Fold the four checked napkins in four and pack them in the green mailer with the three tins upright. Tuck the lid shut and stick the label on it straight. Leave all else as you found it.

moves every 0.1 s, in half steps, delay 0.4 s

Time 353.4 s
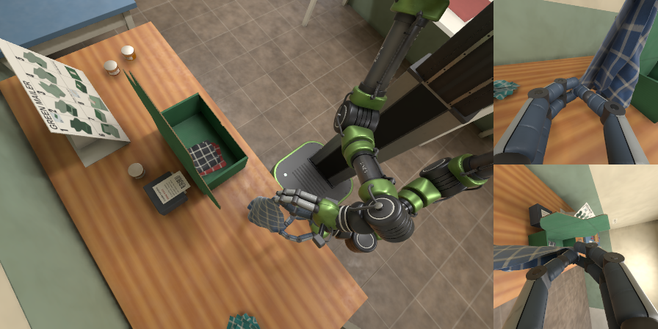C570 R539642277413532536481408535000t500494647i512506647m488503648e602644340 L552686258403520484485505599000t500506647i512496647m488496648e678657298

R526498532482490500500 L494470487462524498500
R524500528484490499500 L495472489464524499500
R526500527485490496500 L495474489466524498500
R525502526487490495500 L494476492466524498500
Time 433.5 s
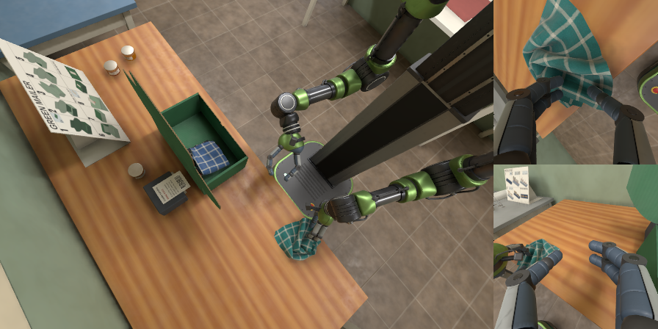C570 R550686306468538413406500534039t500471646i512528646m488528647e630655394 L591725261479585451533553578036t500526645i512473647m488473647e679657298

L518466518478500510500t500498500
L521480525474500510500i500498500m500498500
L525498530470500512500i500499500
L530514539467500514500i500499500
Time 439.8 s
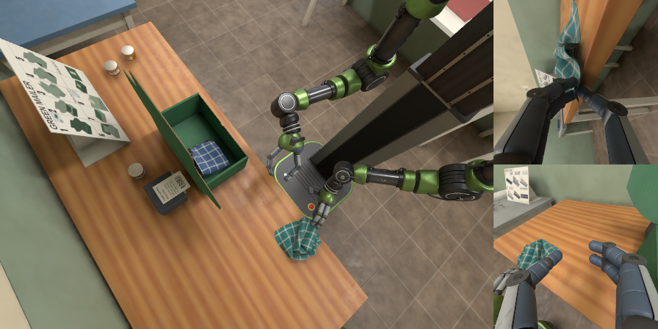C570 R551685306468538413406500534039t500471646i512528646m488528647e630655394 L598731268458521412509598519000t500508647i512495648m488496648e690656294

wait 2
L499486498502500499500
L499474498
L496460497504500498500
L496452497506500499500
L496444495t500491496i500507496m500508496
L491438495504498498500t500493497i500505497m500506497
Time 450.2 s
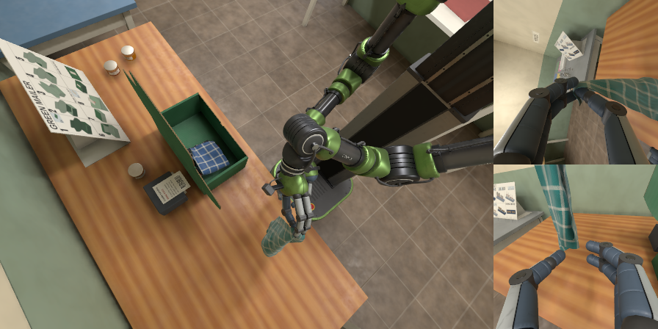C570 R555686282450529418415500552030t500476645i512523647m488523646e624655401 L548642258518532407468591525000t500507646i512495648m488497648e624641301

R484504475t500499500
R484506476
R488508479
R491508480
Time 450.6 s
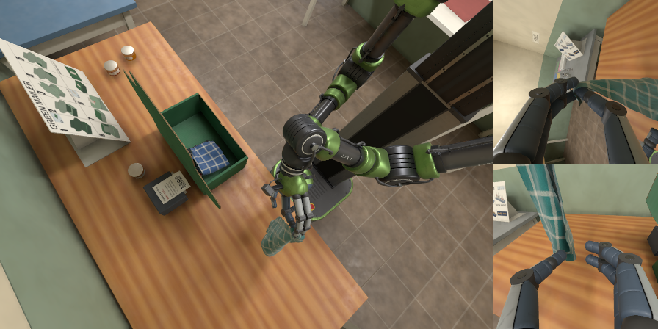C570 R550685276448531420416500555028t500477645i512522646m488522646e619656396 L548642258518532407468591525000t500507646i512495648m488497648e624641301

R495508485
R497506488
hold
R500500496
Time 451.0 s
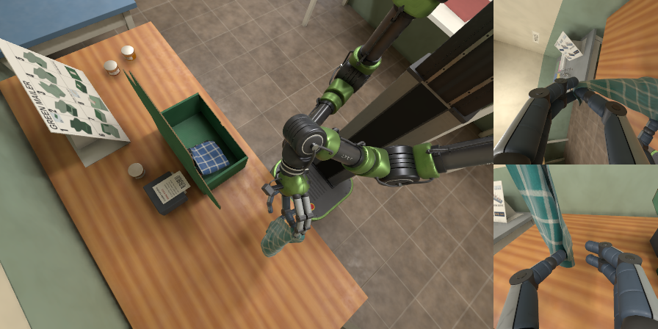C570 R547687272448530420417500555029t500477645i512522646m488522646e616657392 L548642258518532407468591525000t500507646i512495648m488497648e624641301

hold
hold
hold
hold
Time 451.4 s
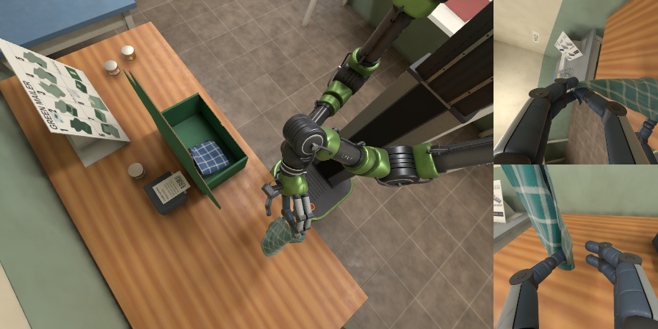C570 R546687271448531421417500555029t500477645i512522646m488522646e615657391 L548642258518532407468591525000t500507646i512495648m488497648e624641301

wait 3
Rt500504499i500497499m500497499
R504500500t500503500i500497500m500497500
R506500499t500502500i500499500m500499500
Rt500504499i500497499m500497499
R505500497t500504500i500496500m500496500
hold
R505500497t500503501i500497501m500497501
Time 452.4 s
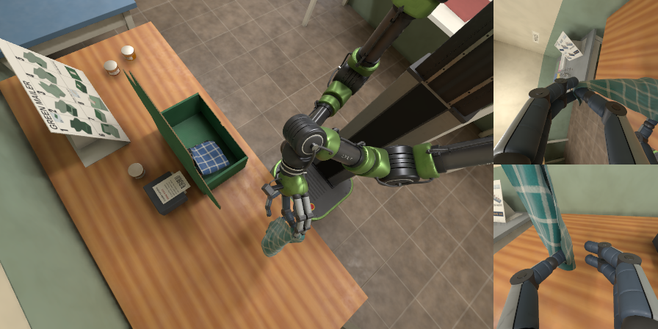C570 R546688271448531421417500555024t500479645i512520646m488520646e615657391 L548642258518532407468591525000t500507646i512495648m488497648e624641301

Rt500503501i500496501m500496501
Rt500502500i500499500m500499500
R504500500t500506498i500495499m500495499
R506500499t500502500i500498500m500498500
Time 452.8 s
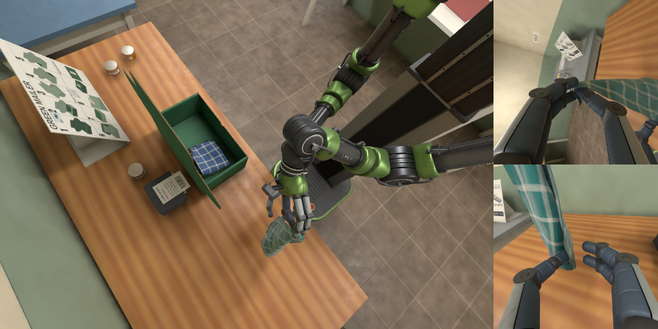C570 R547688270448531420416500555017t500483645i512517646m488517646e615657391 L548642258518532407468591525000t500507646i512495648m488497648e624641301

Rt500503499i500497499m500497499
Rt500501501i500498500m500498500
R504500498t500503500i500496500m500496500
R505500497t500503501
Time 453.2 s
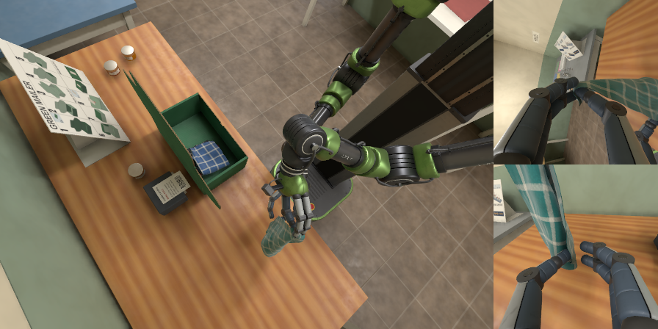C570 R547688270448531420417500555010t500487645i512514646m488514646e615657391 L548642258518532407468591525000t500507646i512495648m488497648e624641301

Rt500504500i500496500m500496500
R504498500t500504500i500496500m500496500
Rt500505500i500496500m500496500
Rt500504500i500496500m500496500
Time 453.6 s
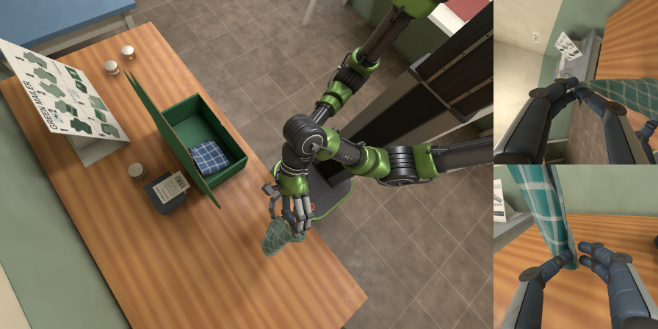C570 R547688270448531421417500555004t500489645i512511646m488511646e615657391 L548642258518532407468591525000t500507646i512495648m488497648e624641301

Rt500505500i500495500m500495500
Rt500505500i500494500m500494500
Rt500502499i500493499m500493499
Rt500506497i500494497m500495497
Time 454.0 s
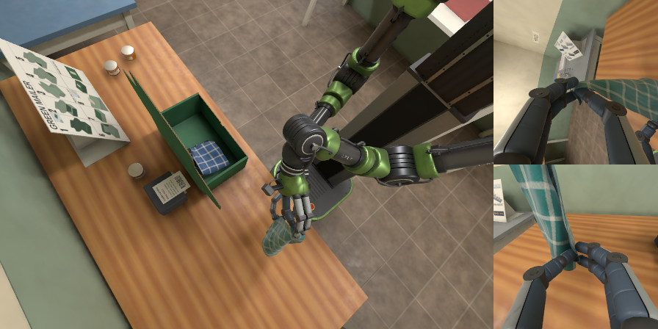C570 R548688270448531421417500555000t500493646i512507647m488507647e615657391 L548642258518532407468591525000t500507646i512495648m488497648e624641301

Rt500511495i500491496m500492496
Rt500515494i500490495m500491495
Rt500514494
hold
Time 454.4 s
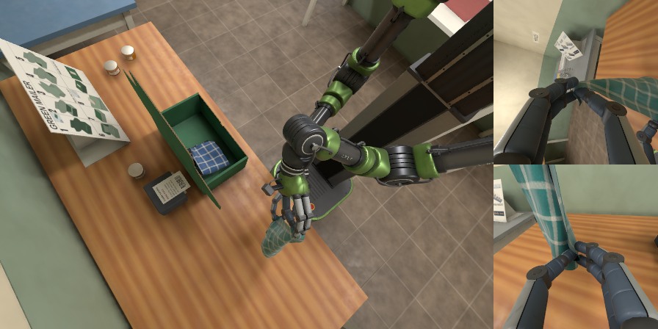C570 R548688270448531420417500555000t500492647i512506649m488505648e615657391 L548642258518532407468591525000t500507646i512495648m488497648e624641301

hold
hold
hold
hold
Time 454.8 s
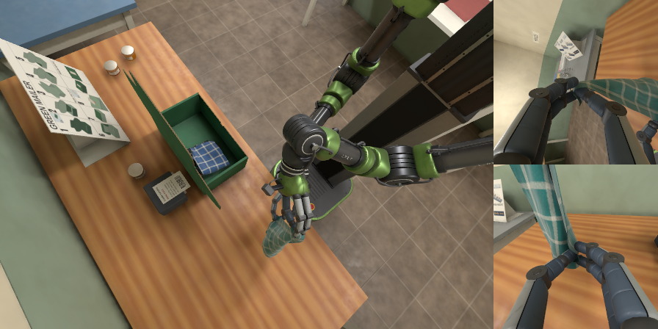C570 R548688270448531420417500555000t500494647i512507648m488505647e615657391 L548642258518532407468591525000t500507646i512495648m488497648e624641301

hold
hold
hold
hold
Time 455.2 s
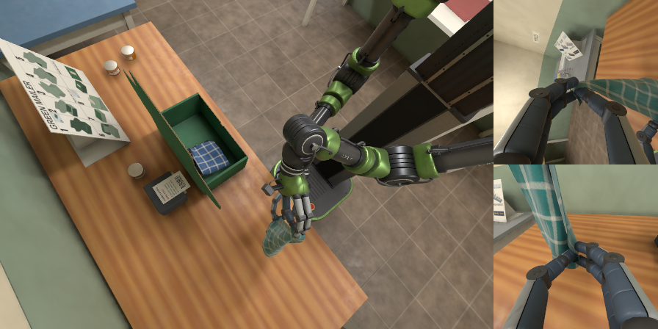C570 R548688270448531420417500555000t500494647i512507648m488505647e615657391 L548642258518532407468591525000t500507646i512495648m488497648e624641301

R504496503502500499500 L502498499497508499500
R504496505504500498500 L502500499496518495500
R508494507505502497500 L502500499495528494500
R509492509505502497500 L504500498495534489500
R510490511505502497500 L503500496493538490500
R510490511505502496500 L500500496492540488500
R510488513505502496500 L500500496491544486500
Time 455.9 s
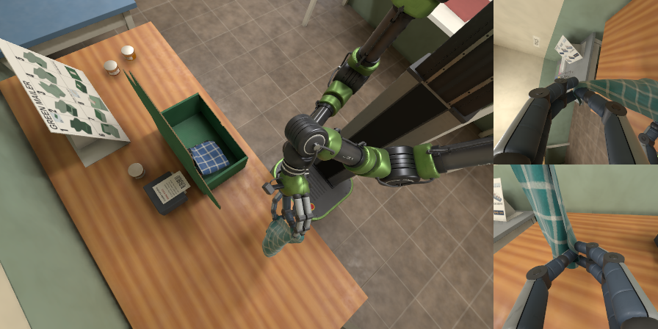C570 R548688270448532421417500555000t500494647i512507648m488505647e615657392 L548642257511530405472592526000t500507646i512495648m488497648e627642301

R510490513506502495500 L500500496491546486500
R510488513507502497500 L502500495491548486500
R512488512507502497500 L502500495491548486500
R512488512507502497500 L501500493491546486500
